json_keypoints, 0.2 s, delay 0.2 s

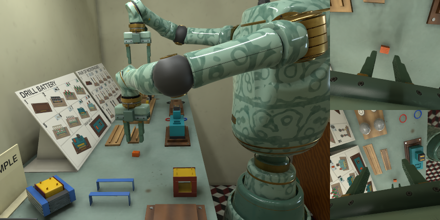R 520 -219 1110, 0 0 -100, -100 1 0, 73. L 510 69 868, -1 0 -100, -99 17 1, 37. Base. Camera 366 833 1198, 4 -96 -29, -100 -4 -3
{"right": {"points": [520.3, -218.2, 1230.1, 566.6, -219.1, 1110.1, 473.6, -218.3, 1110.2]}, "left": {"points": [512.0, 69.1, 988.0, 482.3, 73.9, 868.4, 538.5, 64.1, 867.6]}, "base": [0.0, 0.0, 0.000]}

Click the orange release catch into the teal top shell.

{"right": {"points": [520.1, -218.4, 1230.2, 566.5, -219.2, 1110.2, 473.5, -218.4, 1110.3]}, "left": {"points": [510.6, 67.6, 971.2, 482.0, 72.8, 851.3, 538.2, 63.1, 851.1]}, "base": [0.0, 0.1, 0.000]}
